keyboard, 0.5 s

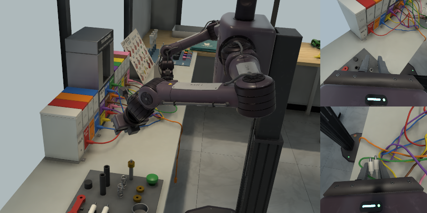R 79 777 1656, 5 80 -60, -100 0 -9, 30. L -105 605 1043, -35 74 57, 85 0 52, 24. Base. Camera 1620, 2 44 90, 100 -5 0

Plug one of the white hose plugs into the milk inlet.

R> d2 r27 w1 k6 l1 x30
